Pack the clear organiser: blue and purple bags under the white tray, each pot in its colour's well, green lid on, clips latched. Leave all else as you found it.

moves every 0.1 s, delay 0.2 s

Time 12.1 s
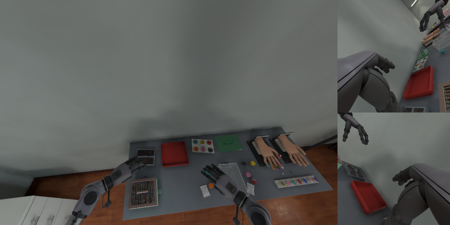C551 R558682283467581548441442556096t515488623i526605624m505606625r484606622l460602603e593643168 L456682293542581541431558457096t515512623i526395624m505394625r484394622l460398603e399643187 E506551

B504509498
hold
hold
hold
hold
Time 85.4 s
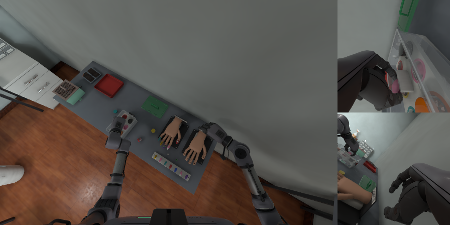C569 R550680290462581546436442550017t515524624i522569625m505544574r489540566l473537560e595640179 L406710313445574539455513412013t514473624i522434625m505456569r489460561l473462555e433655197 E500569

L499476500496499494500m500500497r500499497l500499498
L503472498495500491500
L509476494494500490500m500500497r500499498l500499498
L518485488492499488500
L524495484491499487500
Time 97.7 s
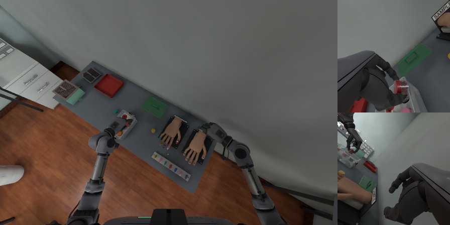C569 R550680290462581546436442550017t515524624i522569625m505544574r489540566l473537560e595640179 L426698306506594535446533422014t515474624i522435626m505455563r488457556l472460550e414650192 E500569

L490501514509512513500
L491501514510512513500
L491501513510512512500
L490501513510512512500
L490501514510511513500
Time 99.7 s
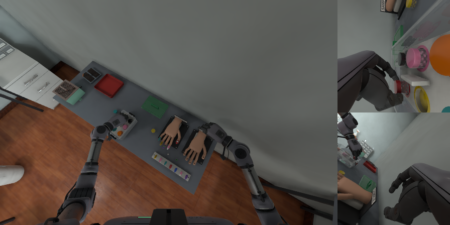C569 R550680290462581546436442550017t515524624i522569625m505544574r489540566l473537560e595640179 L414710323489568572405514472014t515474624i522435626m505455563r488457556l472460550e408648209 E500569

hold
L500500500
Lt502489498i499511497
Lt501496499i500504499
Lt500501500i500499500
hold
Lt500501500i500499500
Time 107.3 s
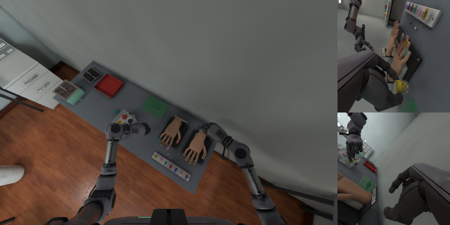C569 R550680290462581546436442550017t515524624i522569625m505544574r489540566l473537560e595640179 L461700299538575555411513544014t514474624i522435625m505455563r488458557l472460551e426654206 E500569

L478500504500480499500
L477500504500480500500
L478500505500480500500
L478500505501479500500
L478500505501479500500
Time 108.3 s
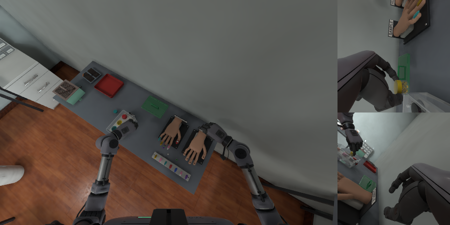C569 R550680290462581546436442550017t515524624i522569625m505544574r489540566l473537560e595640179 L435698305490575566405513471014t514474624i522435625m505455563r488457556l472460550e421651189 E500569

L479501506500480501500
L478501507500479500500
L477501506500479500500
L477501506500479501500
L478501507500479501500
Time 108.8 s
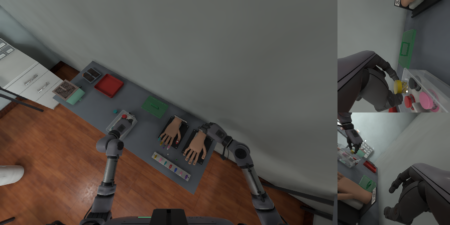C569 R550680290462581546436442550017t515524624i522569625m505544574r489540566l473537560e595640179 L423698308468575559422514439014t514474624i522435625m505455563r488457556l472460550e427652188 E500569

L478502508500479501500
L478507507500479501500
L478514507500480501500
L485521505500486501500
L492524503500492500500
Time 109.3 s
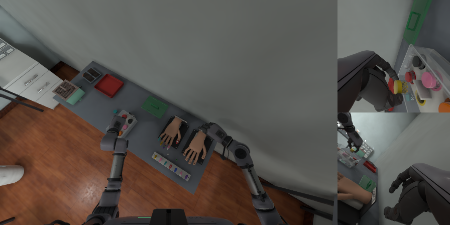C569 R550680290462581546436442550017t515524624i522569625m505544574r489540566l473537560e595640179 L410699311449575543448514416014t514474624i522435625m505455563r488457556l472460550e433654192 E500569

L498517501
L499507500
hold
hold
L500504499
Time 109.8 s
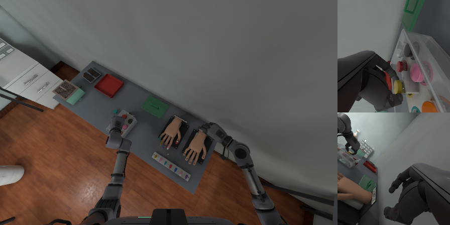C569 R550680290462581546436442550017t515524624i522569625m505544574r489540566l473537560e595640179 L406708312444575536460514409014t514474624i522435625m505455563r488457556l472460550e433655197 E500569

L500507499
L500509500
L500507501
L500505500t504486497
hold
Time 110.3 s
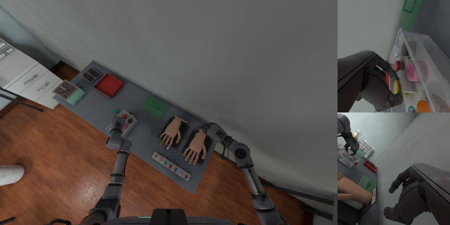C569 R550680290462581546436442550017t515524624i522569625m505544574r489540566l473537560e595640179 L406710312444574536460514409014t514474624i522435625m505455563r488457556l472460550e433655197 E500569

hold
hold
Lt502489498i499511497
Lt501496499i500504499
Lt500501500i500499500
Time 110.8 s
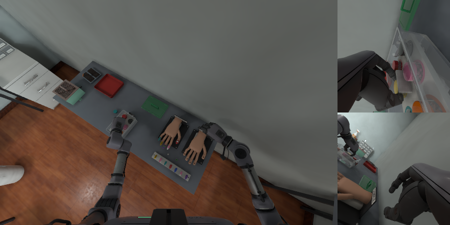C569 R550680290462581546436442550017t515524624i522569625m505544574r489540566l473537560e595640179 L406711312444574536460514409014t515474624i522435626m505455563r488457556l472460550e433655198 E500569

hold
Lt500501500i500499500
Lt500501500
Lt500503500i500497500
Lt500503500i500497500
Li500497500m500500501r500500501l500500501
Lt500501500i500498500m500501505r500501505l500501504
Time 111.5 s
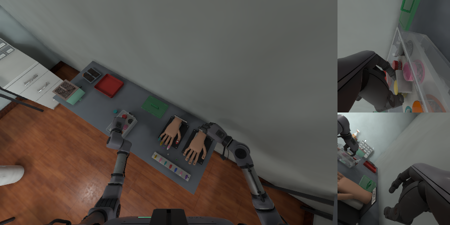C569 R550680290462581546436442550017t515524624i522569625m505544574r489540566l473537560e595640179 L406711312444574536460514409017t515476624i522433626m505455563r488457556l472460550e433655198 E500569

Lm500502507r500503506
Lt500499500m500502508r500503507l500501504
Lm500500506r500501505l500501504
Lm500499504r500500504l500501504
Ll500501504
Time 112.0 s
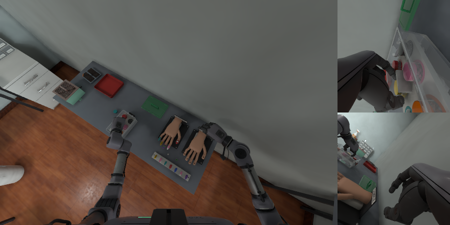C569 R550680290462581546436442550017t515524624i522569625m505544574r489540566l473537560e595640179 L406711312444574536460514409021t515479624i523429626m505457570r489460562l473461554e433655198 E500569

Lm500500502
Lm500500501
L500497501t500501500i500499500
L498486503t500505500i501495500
L495474507499502500500
L488473519497506498500
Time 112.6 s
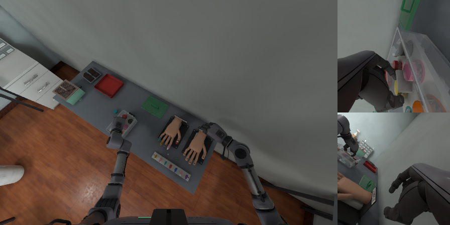C569 R550680290462581546436442550017t515524624i522569625m505544574r489540566l473537560e595640179 L406711312444574536460514409020t515478624i523429626m505457574r489460566l473462559e433655198 E500569

L481479532496510496500
L475489543495513494500
L473500545495514494500
L477515538495512494500
L482528531496510495500
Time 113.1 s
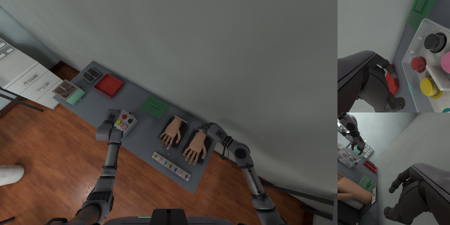C569 R550680290462581546436442550017t515524624i522569625m505544574r489540566l473537560e595640179 L399701324452579539450512414027t515483624i523424626m505457574r489460566l473462559e423653208 E500569

L490532518498506497500
L496528507
L500519500
hold
hold
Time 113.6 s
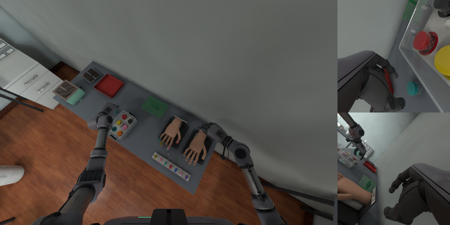C569 R550680290462581546436442550017t515524624i522569625m505544574r489540566l473537560e595640179 L392713338463584541439511422028t515483624i523424626m505457574r489460566l473462560e415649227 E500569

hold
L501507499500501499500t500497500i500502500
L501514499t500494500i499506500
L500515500
L500511500t500495500i500506500
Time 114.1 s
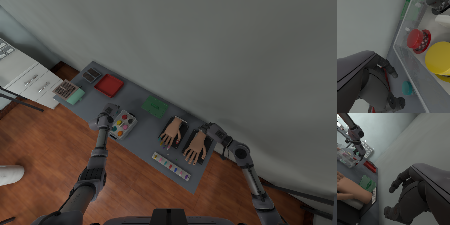C569 R550680290462581546436442550017t515524624i522569625m505544574r489540566l473537560e595640179 L392715338463584541439511422027t515483624i523424626m505457574r489460566l473462560e416648228 E500569

Lt500496500i500506500
Lt500496500i500506500
Lt500496500i500506500
Lt500498499i500503499
Lt501493498i500508497m500500498r500500499l500500499
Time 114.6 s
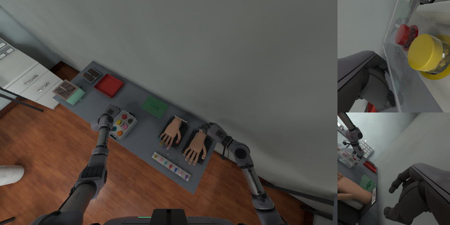C569 R550680290462581546436442550017t515524624i522569625m505544574r489540566l473537560e595640179 L392720337464584541438512422016t515475624i522433626m505457574r489460566l473462560e416648230 E500569

Lt501487497i499513496m500500497r500500497l500500497
L500498500t502485497i499514496m500500497
L500486500m500500497r500500497
L500473499t503485496i499514495m500500497r500500497l500500498
L501464495499497500500m500500497l500500498
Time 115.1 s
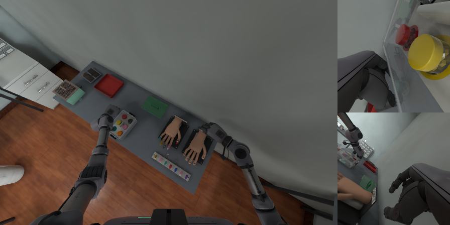C569 R550680290462581546436442550017t515524624i522569625m505544574r489540566l473537560e595640179 L392720337464584541438512422014t514475624i522435625m505457572r489460564l473462558e416648230 E500569

L502462490499492500500m500500497r500500497l500500498
L504467483500487500500t503486497m500500497r500499497l500500498
L505474478500483500500
L506484475500481500500m500500497r500499498l500499498
L506490475500480500500
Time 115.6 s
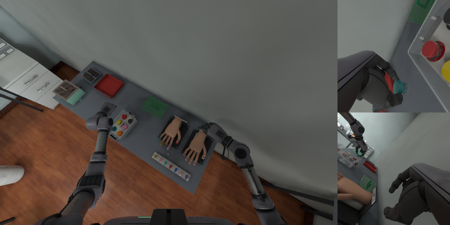C569 R550680290462581546436442550017t515524624i522569625m505544574r489540566l473537560e595640179 L392703333460584536446511416013t514474624i522435625m505456567r489460559l473462554e415650219 E500569

L506496475500481500500
L505498474500480501500t503485496m500499498r500499499l500499498
L505499475500481501500
L505500475500481501500
L504501475500481500500
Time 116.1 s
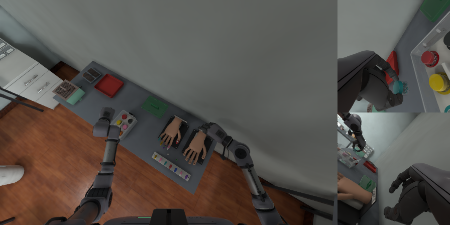C569 R550680290462581546436442550017t515524624i522569625m505544574r489540566l473537560e595640179 L395698321451584523474511404013t514474624i522436625m505456564r488459557l473461552e424654207 E500569

L504502475500480500500
L504508476500481501500
L505514478500483501500
L503521484500488500500
L501523491500493500500
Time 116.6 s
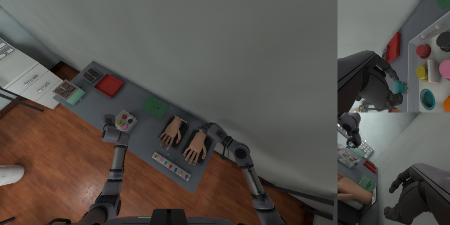C569 R550680290462581546436442550017t515524624i522569625m505544574r489540566l473537560e595640179 L397699306446584503511511401014t514474624i522436625m505455563r488458556l472460551e434655201 E500569

L500516497
hold
hold
hold
L500504500
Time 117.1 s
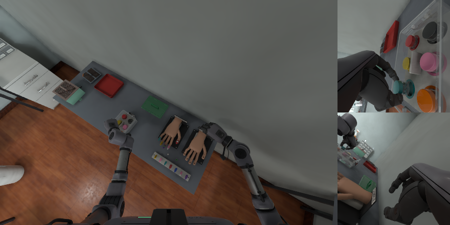C569 R550680290462581546436442550017t515524624i522569625m505544574r489540566l473537560e595640179 L398707301446584497522511403014t514474624i522436625m505455563r488458556l472460551e437655200 E500569

L501508500
L501510500
L501508500
L500505500
hold
hold
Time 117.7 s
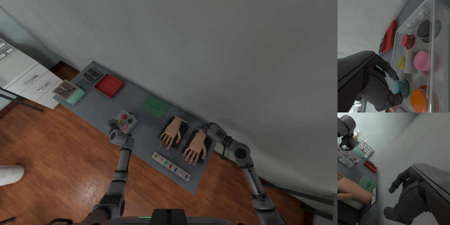C569 R550680290462581546436442550017t515524624i522569625m505544574r489540566l473537560e595640179 L398710301446584497522511403014t514474624i522436625m505455563r488458556l472460551e437655201 E500569

hold
Lt502493498i500507498
Lt500501500i500501500
Li500499500
hold
Lt500500499i500499500
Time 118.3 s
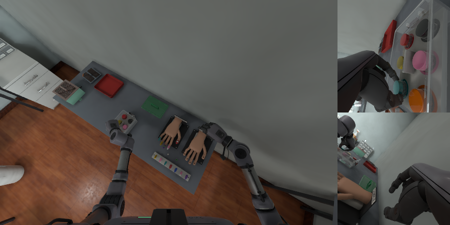C569 R550680290462581546436442550017t515524624i522569625m505544574r489540566l473537560e595640179 L398711301446584497522511403015t514475624i522435625m505455563r488458556l472460551e437655201 E500569

Lt500501500i500499500
Lt500504500i500496500
hold
Lt500501500m500501503r500501503l500501502
Lm500501507r500501505l500501504
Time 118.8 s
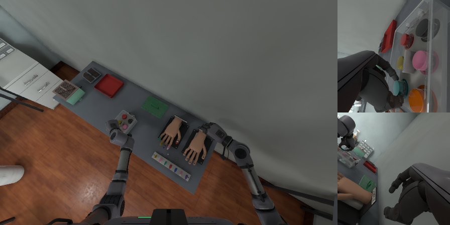C569 R550680290462581546436442550017t515524624i522569625m505544574r489540566l473537560e595640179 L398711301446584497522511403020t514478624i522431626m505455563r488458556l472460551e437655201 E500569

Lt501499500i500499500m500502507r500501505l501502505
Lm500500506r500501506l500501505
L500499500m500500505r500501505l500501505
hold
Lm500500503
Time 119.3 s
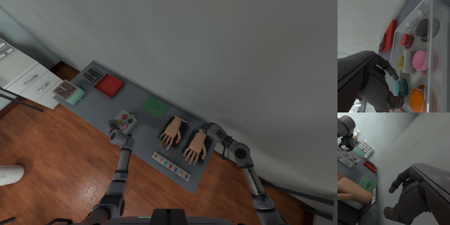C569 R550680290462581546436442550017t515524624i522569625m505544574r489540566l473537560e595640179 L398711301446584497522511403021t515478624i523429626m505457571r489460563l473462557e437655201 E500569

hold
hold
L500489500t500503500i500497500
L500478500
L500475500
L500479500
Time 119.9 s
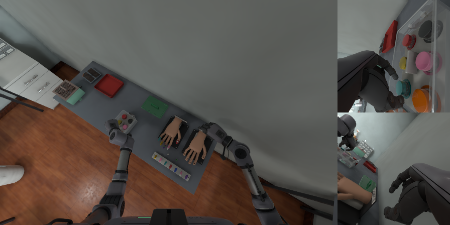C569 R550680290462581546436442550017t515524624i522569625m505544574r489540566l473537560e595640179 L398708301446584497522511403022t515479624i523428626m505457574r489460566l473463559e437655200 E500569

L500487500
hold
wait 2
Lt500501501i500498501m500500501
Lt500507502i501491502m500499512
Lt500518501i502480501m500490531
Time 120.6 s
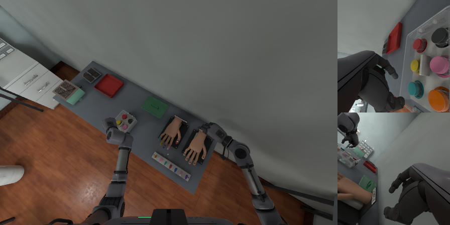C569 R550680290462581546436442550017t515524624i522569625m505544574r489540566l473537560e595640179 L398701301446584497522511403025t515481624i523426626m505457574r489460566l473463559e437655199 E500569

Lt500525499i502477499m500461546
Lt500524497i502478497m500440538
Lm500454519
Lm500474502
Lm500489499
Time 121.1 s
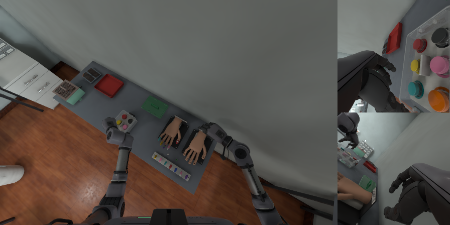C569 R550680290462581546436442550017t515524624i522569625m505544574r489540566l473537560e595640179 L398701301446584497522511403078t515505625i525401626m505424622r489460566l473463559e437655199 E500569

hold
L507500505499502498500t500492501i500503501m500506500
L519499513498506494500t500489501i499507501m500513500
L530498521497509490500t500486501i499510501
L537499526497512488500t500488500i499510500m500510500
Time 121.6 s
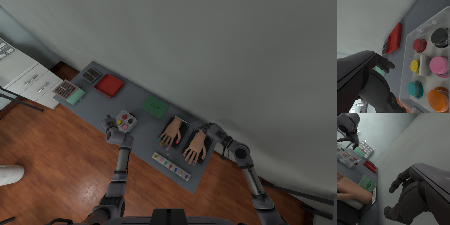C569 R550680290462581546436442550017t515524624i522569625m505544574r489540566l473537560e595640179 L399701302446584497521510403096t515511623i526395625m505396625r489460566l473463559e438655200 E500569

L539499528497513488500t500489500i499510499m500509500
L540499528496513487500t500489500i499510500m500511500
L540499528496513487500t500489500i499510500m500511500
L539499528496513487500t500488500i499510500m500511500
L539499528496513487500t500490500i499511500m500511500
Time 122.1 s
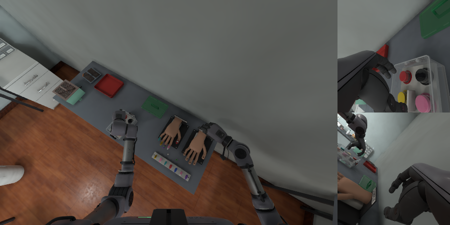C569 R550680290462581546436442550017t515524624i522569625m505544574r489540566l473537560e595640179 L415701313461592501505503400066t515493624i524410625m505413625r489460566l473463559e446655211 E500569

L539499528496513487500t500491500i499511500m500505500
L539499528497512486500t500498500i500505500m500505500
L539499528497512486500t500498500i500505500m500503500
L540500528496513487500t500499500i500502500m500502500
L539500528496513487500t501488498i499507499m500505499r500500498l500499499
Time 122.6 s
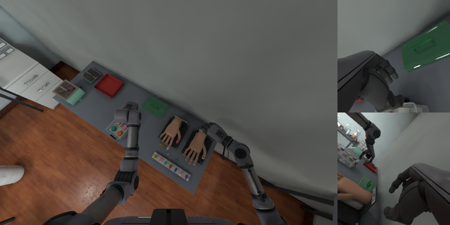C569 R550680290462581546436442550017t515524624i522569625m505544574r489540566l473537560e595640179 L437700327483599500482497402036t515478624i523426625m505428625r489460566l473463559e451653226 E500569

L540500529496513487500t500499500i500502500m500501500r500500501l500500501
L538500529497512487500t500494499i500504499m500504499r500500499l500500499
L536506527497511488500t500505501i500499501m500498501r500500501l500500501
L529516522497509490500i500499500
L520523514498506493500t500504501r500500501
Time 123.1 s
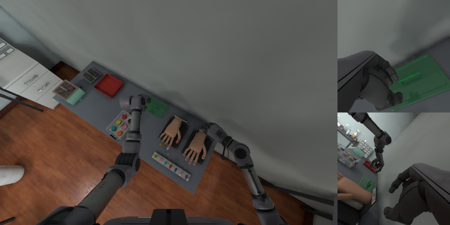C569 R550680290462581546436442550017t515524624i522569625m505544574r489540566l473537560e595640179 L458701342505600494459497409025t515472624i522432625m505432625r489460565l473462559e452645246 E500569

L510526507499503496500m500499500
L502521502
L499511500
L499503500501500500500
hold
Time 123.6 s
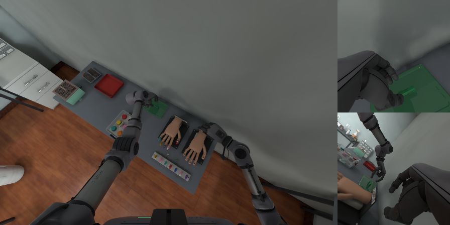C569 R550680290462581546436442550017t515524624i522569625m505544574r489540566l473537560e595640179 L470710350517598488448499415030t515476625i522431625m505431625r489460566l473462560e451635260 E500569

hold
L500505499t500495500i500502500m500504500
L501510499t500494500i500504500m500505500
L501513499t500494500m500505500
L500512500t500495500i500504500m500505500
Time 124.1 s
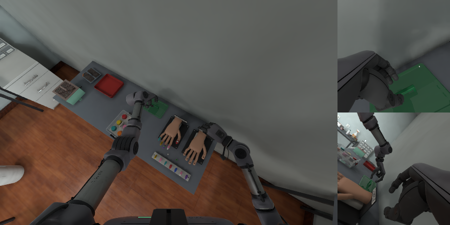C569 R550680290462581546436442550017t515524624i522569625m505544574r489540566l473537560e595640179 L470712350518598489448500415029t515475625i522431625m505431625r489460566l473462560e451635261 E500569

L499510500t500495500i500504500m500505500
L499508500t500495500i500504500m500505500
Lt500495500i500504500m500505500
Lt500495500i500504500m500505500
Lt500494500i500504500m500505500
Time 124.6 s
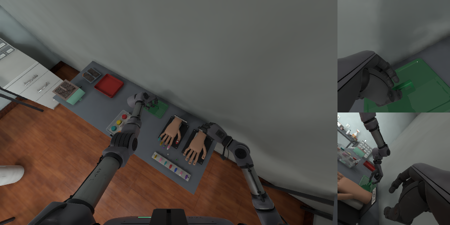C569 R550680290462581546436442550017t515524624i522569625m505544574r489540566l473537560e595640179 L470717349517598489448500415015t515467625i522437625m505439625r489460566l473462560e451632265 E500569

Lt500500499i500504500m500500499
Lt500500499i500505500m500500499
Lt500495499i500501500m500503499
Lt501482495i500505498m500509497r500500499l500500499
Lt503470488i499510495m500513494r500500497l500500497
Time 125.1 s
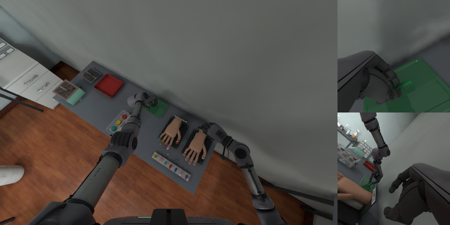C569 R550680290462581546436442550017t515524624i522569625m505544574r489540566l473537560e595640179 L470718349517598489448500415008t515465625i521442626m505442625r489460566l473462560e451631265 E500569

L500498500t505464483i499515493m500517491
L500486500r500500497
L498473498500499499500r500500497l500500498
L493464494500495499500t505467484l500500498
L487463490500490500500i499516493m500518490r500500497l500500498
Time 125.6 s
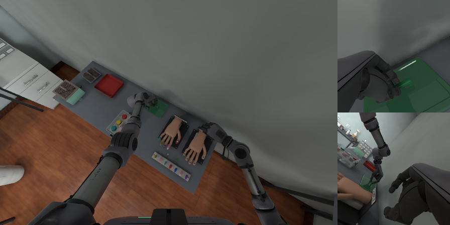C569 R550680290462581546436442550017t515524624i522569625m505544574r489540566l473537560e595640179 L470716349517598489448500415004t515461625i521442625m505443626r489460563l473462557e451633263 E500569

L481467486500485500500r500499497l500500498
L477476483500483500500
L474485481499481500500r500499497l500499498
L473491481499481500500
L474495482500481500500
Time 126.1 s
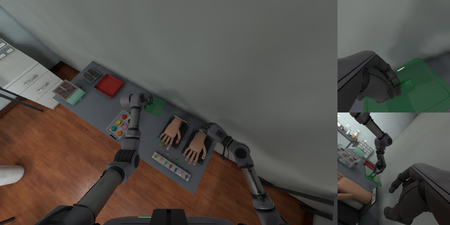C569 R550680290462581546436442550017t515524624i522569625m505544574r489540566l473537560e595640179 L463699344520598493465501406004t515462625i521442625m505443626r488459558l473462554e451645246 E500569

L474497481500481500500r500499499l500499498
L475498481500481500500
L474498481500481500500
L475498481500481500500
L475498481499481500500
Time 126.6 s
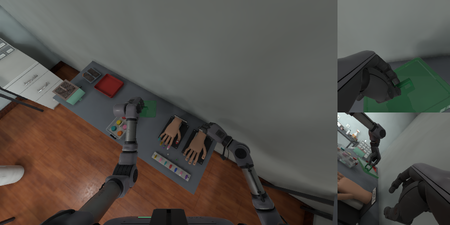C569 R550680290462581546436442550017t515524624i522569625m505544574r489540566l473537560e595640179 L451696336521598499495500400004t515462625i521442625m505443626r488458556l472461552e449652231 E500569

L475497482499481500500
L474497482500481500500
L475498481500481500500
L476498481500481500500
L475497481500480500500
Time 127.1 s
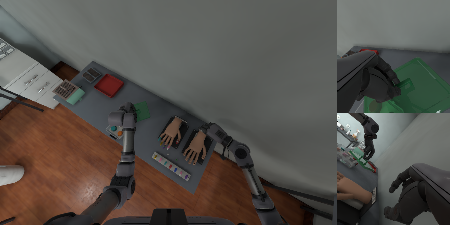C569 R550680290462581546436442550017t515524624i522569625m505544574r489540566l473537560e595640179 L438694326520598506529500404004t515462625i521442625m505443626r488458556l472460551e446654219 E500569

L474497482500480501500
L475498482499481501500
L476498482499481500500
L475498481500481500500
L476499482500482500500
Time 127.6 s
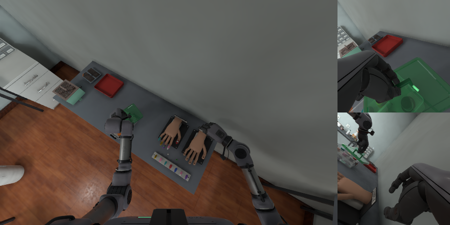C569 R550680290462581546436442550017t515524624i522569625m505544574r489540566l473537560e595640179 L423693316517598513562500422004t515462625i521442625m505443626r488458556l472460551e443655210 E500569

L481504486500486500500
L487508491500490500500
L494508495
hold
hold
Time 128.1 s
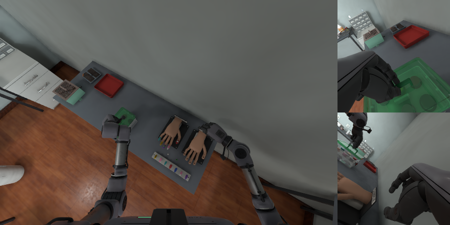C569 R550680290462581546436442550017t515524624i522569625m505544574r489540566l473537560e595640179 L412694308513598518581500442004t515462625i521442625m505443626r488458556l472460551e438655205 E500569

hold
L500502503496502501500
L500505505493503502500
L500507505
L500508501
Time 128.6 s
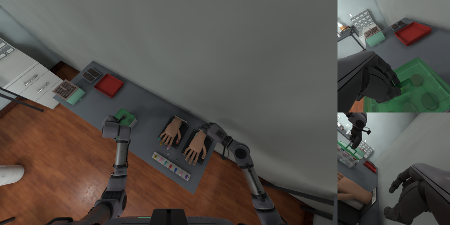C569 R550680290462581546436442550017t515524624i522569625m505544574r489540566l473537560e595640179 L412696309512598514581499442004t515462625i521442625m505443626r488458556l472460551e438655206 E500569

L500506496
L501503494
L501502495502500501500
L501503496504501502500
L501505497504501502500
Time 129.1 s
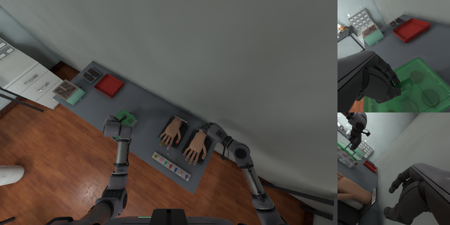C569 R550680290462581546436442550017t515524624i522569625m505544574r489540566l473537560e595640179 L412699308511599511581498441004t515462625i521442625m505443626r488458556l472460551e439656207 E500569

L501505499503500501500t506467484m500519489r500499500l500499500
L500503500
hold
L500500500
hold
